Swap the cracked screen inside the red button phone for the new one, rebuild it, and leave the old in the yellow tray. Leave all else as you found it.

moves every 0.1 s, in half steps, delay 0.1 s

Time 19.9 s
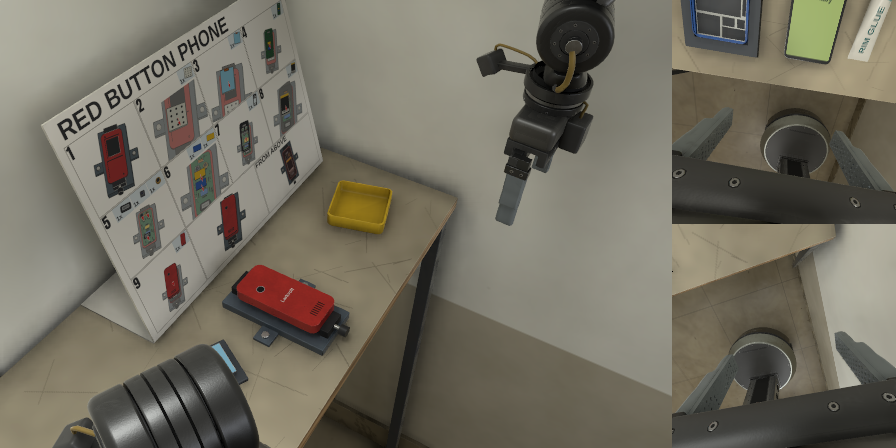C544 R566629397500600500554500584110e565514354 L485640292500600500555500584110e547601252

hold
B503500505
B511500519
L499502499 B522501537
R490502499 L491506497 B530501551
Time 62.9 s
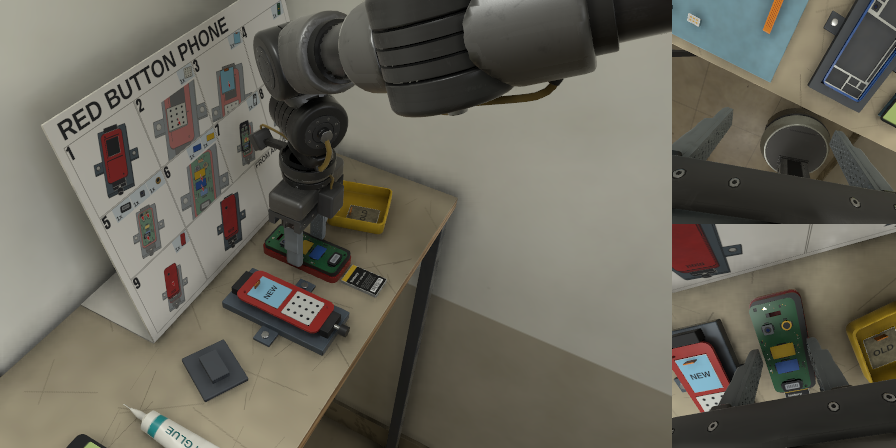C544 R500662402500600500548500588046e526559358 L458640256500600500526500596110e530601236

hold
hold
R501498499
R501492499
R498478493e488480489
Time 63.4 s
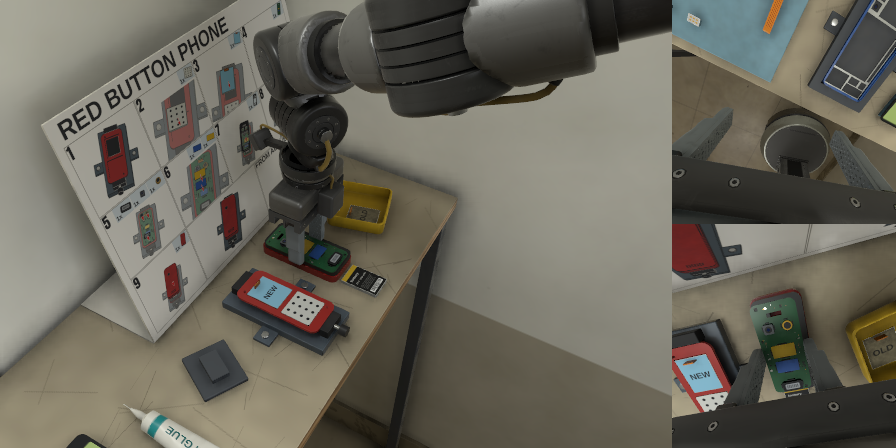C544 R500662402500600500548500588044e525559358 L458640256500600500526500596110e530601236

R494462483
R489460459
R482468428
R478484409
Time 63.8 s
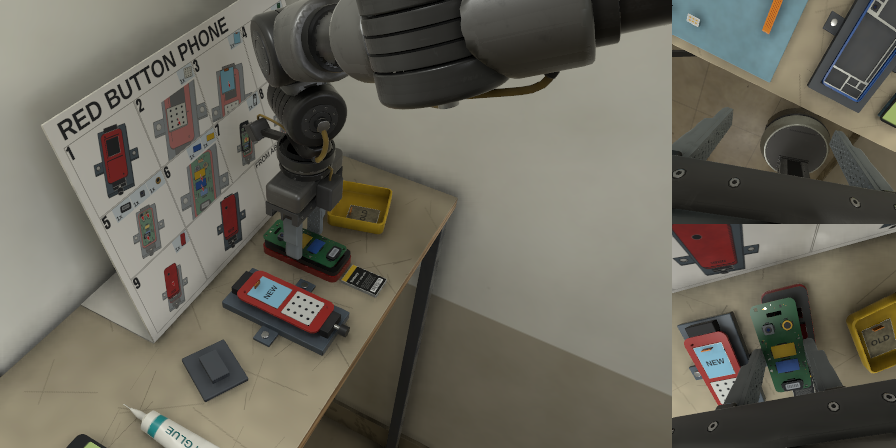C544 R498655397500600500548500588044e522554348 L458640256500600500526500596110e530601236

R477496407
R483508424
R491516451
R495514476
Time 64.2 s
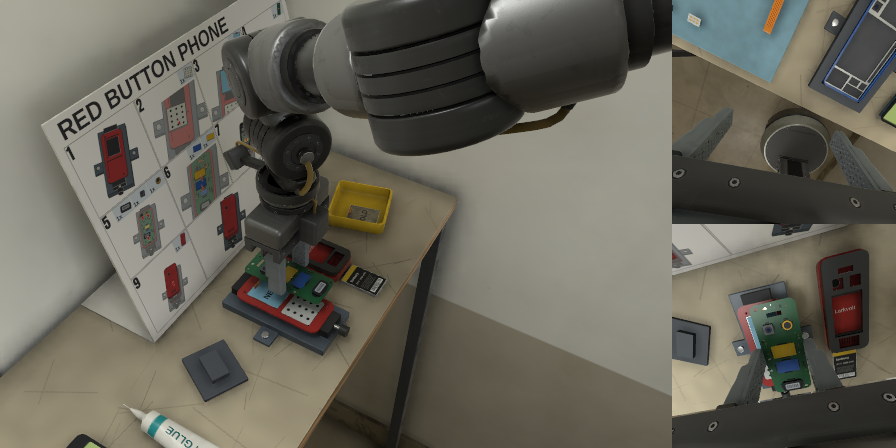C544 R494655379500600500548500588044e521553335 L458640256500600500526500596110e530601236

R497508492
hold
hold
hold
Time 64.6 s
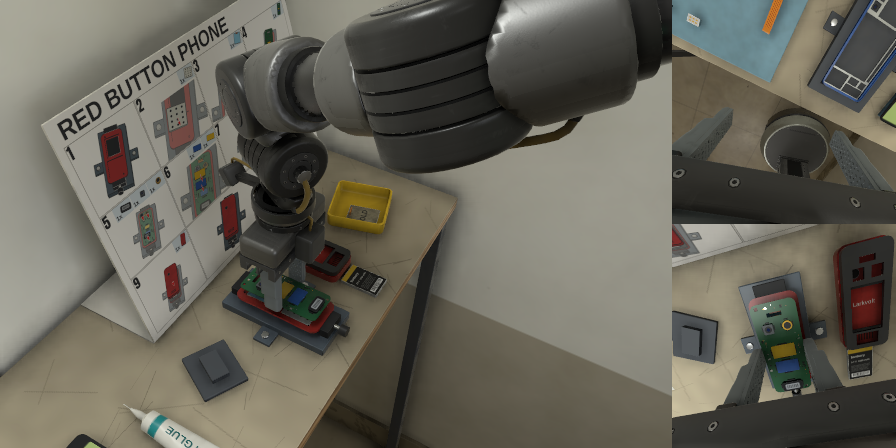C544 R494657378500600500548500588044e522554335 L458640256500600500526500596110e530601236

R501508499
R501516499
R501516499
R499510501
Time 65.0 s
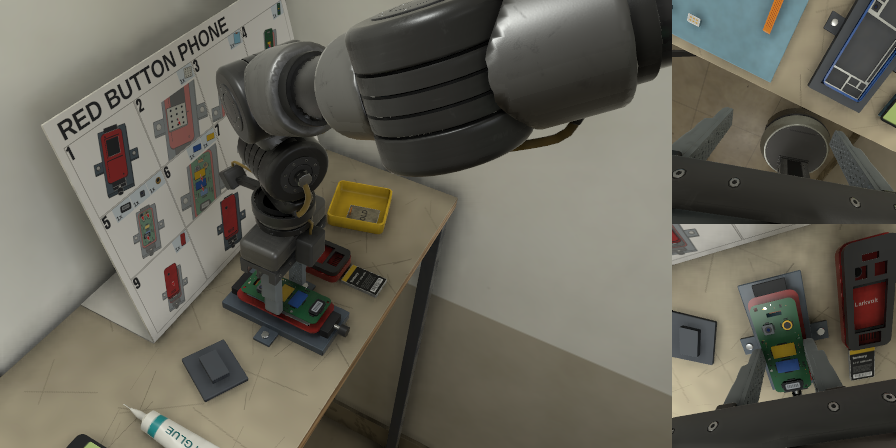C544 R494659377500600500548500588044e522555335 L458640256500600500526500596110e530601236

R497506503
R499504504
hold
R501502499
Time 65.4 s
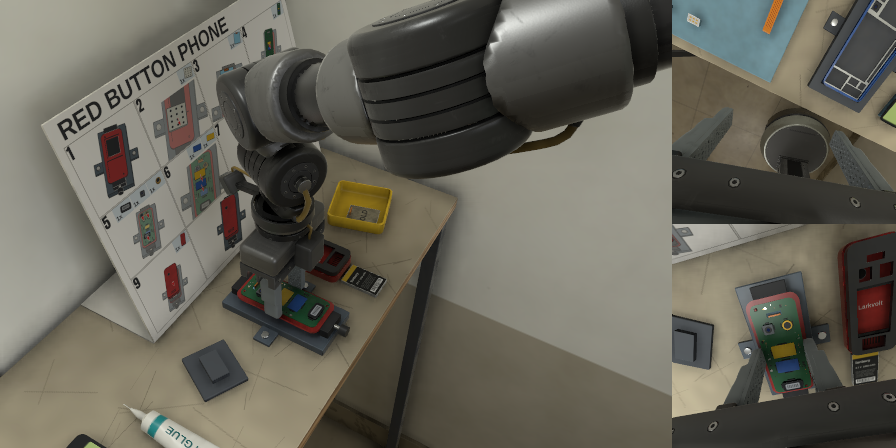C544 R494660378500600500548500588044e522556337 L458640256500600500526500596110e530601236

R501502499
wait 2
R500502500500500500510
R500502500500500500507
hold
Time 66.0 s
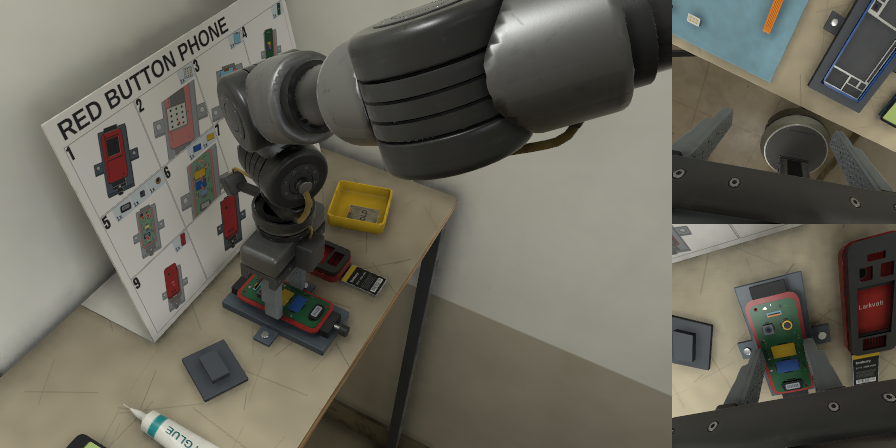C544 R494660378500600500548500588044e522556336 L458640256500600500526500596110e530601236

hold
R500494500e496490502
R500482500
R502470510
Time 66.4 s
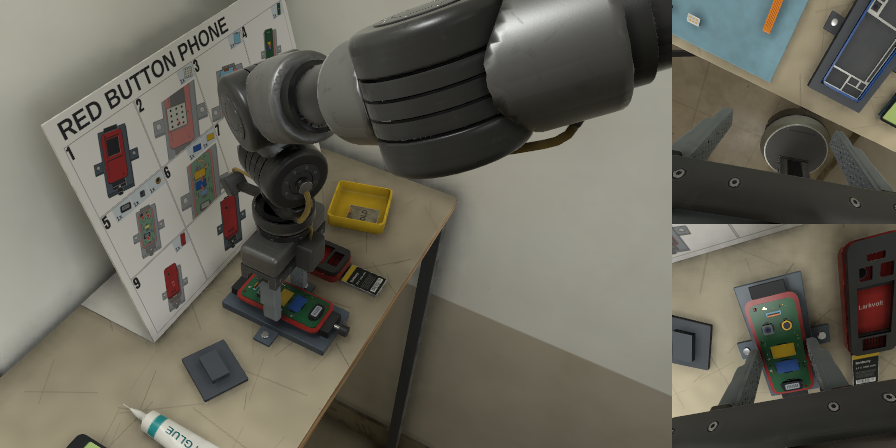C544 R494660378500600500548500588051e522554336 L458640256500600500526500596110e530601236

R507468525
R513476550500500500511
R521486577
R523498593
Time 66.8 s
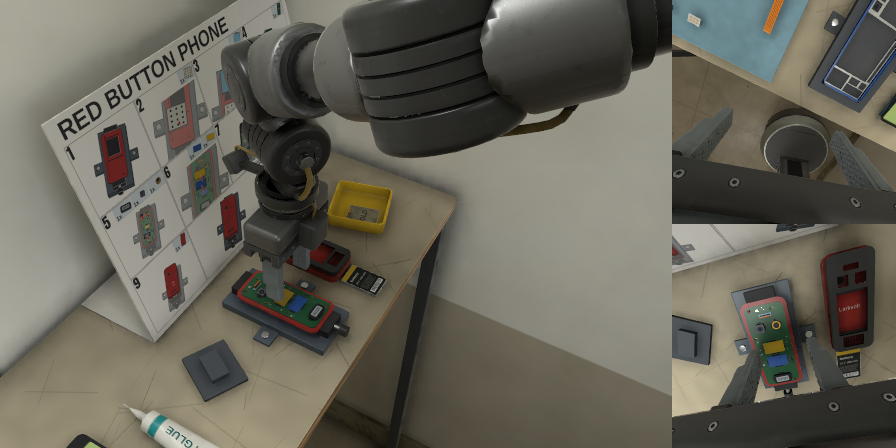C544 R496654385500600500548500588051e521553342 L458640256500600500526500596110e530601236

R523510593
R518518572
R513522542
R506518517
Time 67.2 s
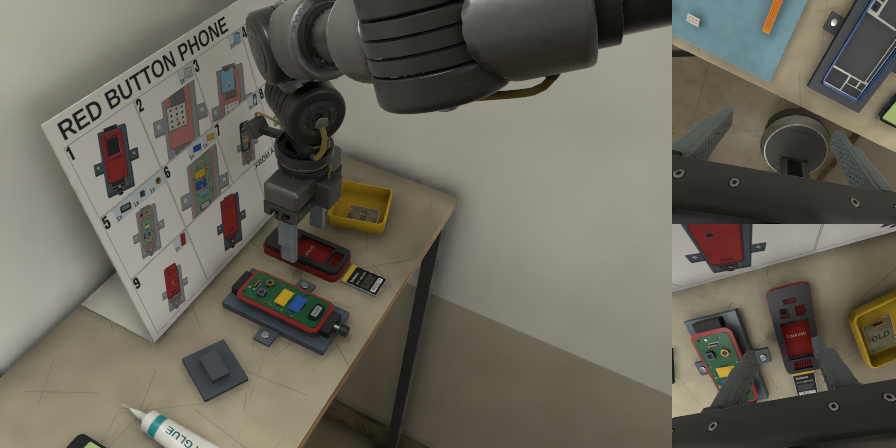C544 R499656402500600500548500588062e524556356 L458640256500600500526500596110e530601236

hold
hold
R500500500
hold
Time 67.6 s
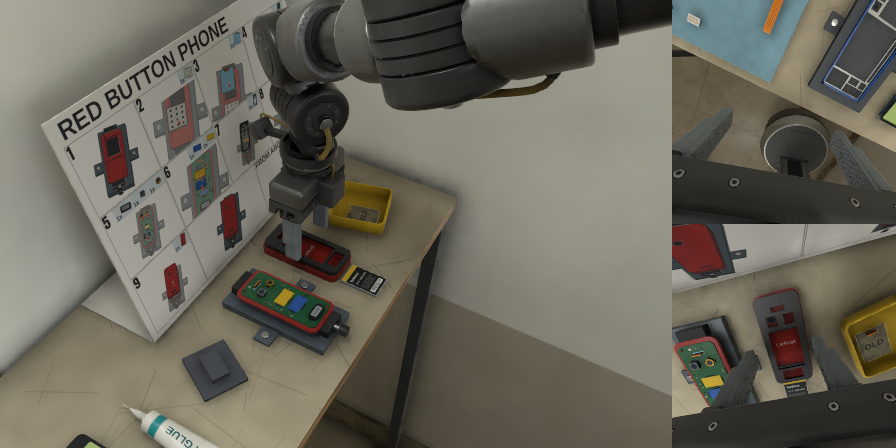C544 R500658403500600500548500588062e524557357 L458640256500600500526500596110e530601236

R500502500
R501508501
R502516504
R502520504
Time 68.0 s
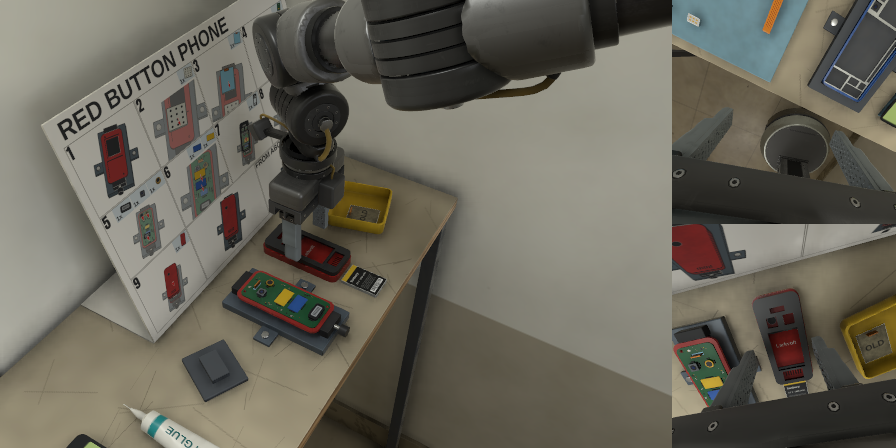C544 R500659403500600500548500588062e525558358 L458640256500600500526500596110e530601236

R500520503
R500516500
R500510500
hold
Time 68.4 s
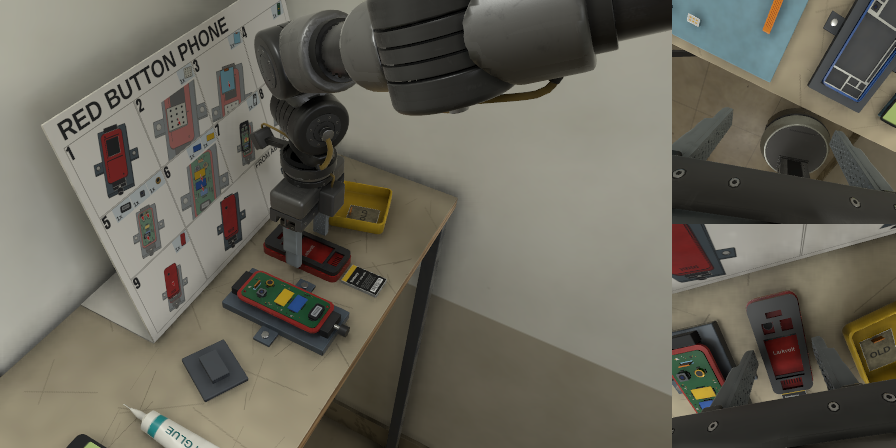C544 R500663403500600500548500588062e526560360 L458640256500600500526500596110e530601236

R500502500
hold
R500500500499500499479
hold
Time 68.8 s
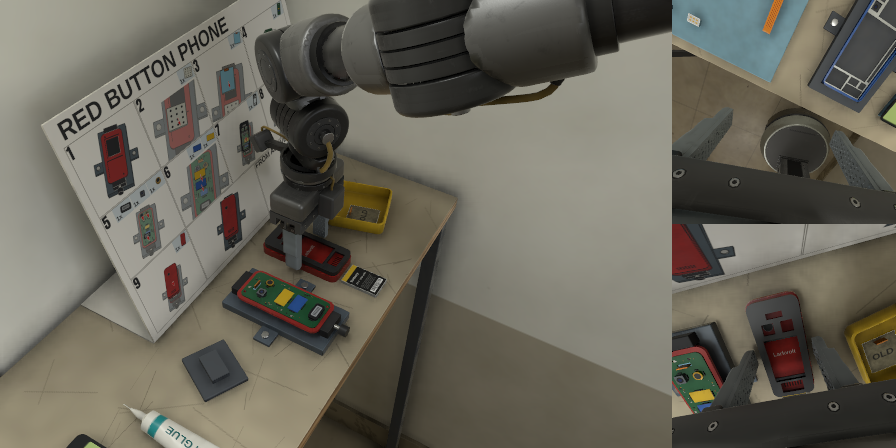C544 R500663403500600500548500588062e527560360 L458640256500600500526500596110e530601236

hold
R501500499
hold
hold
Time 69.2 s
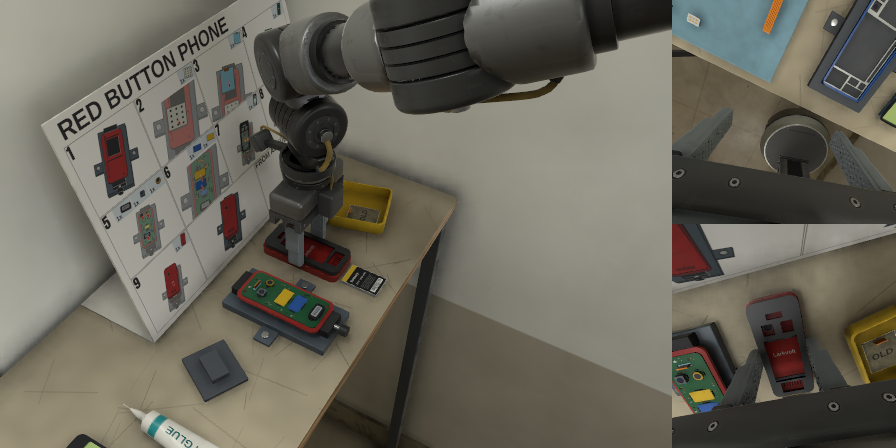C544 R500663403501600499548500588049e527560361 L458640256500600500526500596110e530601236

R500496500
R500492500e494486495
R498478496
R497458486
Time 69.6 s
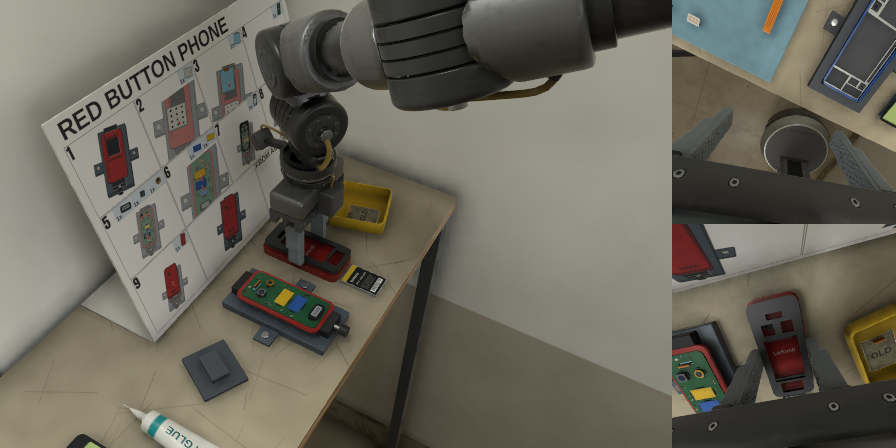C544 R500662403500600500548500588049e525558360 L458640256500600500526500596110e530601236

R490450461
R482460428
R478478406500502500500
R475494403
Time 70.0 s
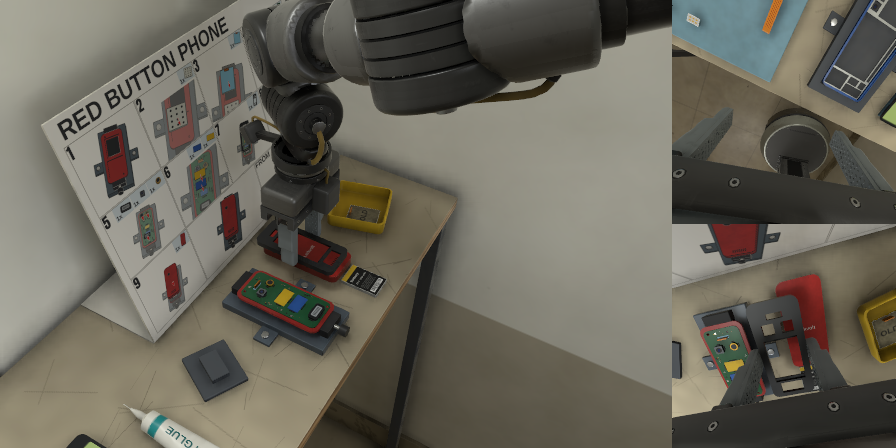C544 R497654390500600499549500587049e521553345 L458640256500600500526500596110e530601236

R479506420500500500500
R485516445
R493516472
R498508490
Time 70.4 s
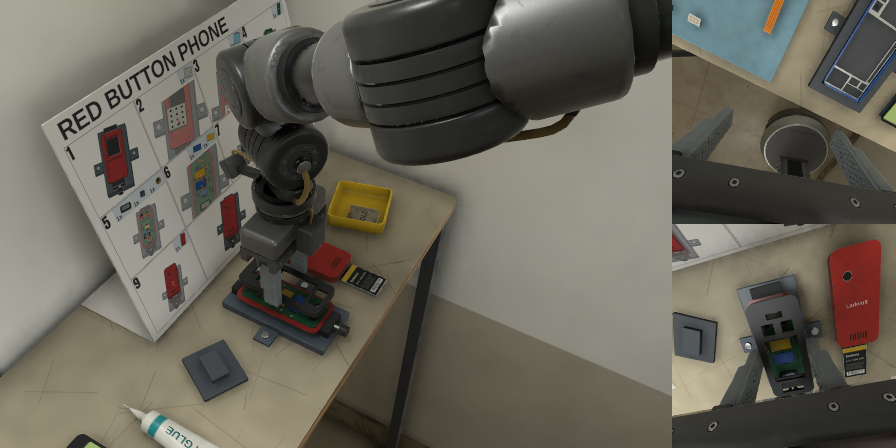C544 R494656378500600500549500587049e521553336 L458640256500600500526500596110e530601236

hold
hold
hold
R500508500
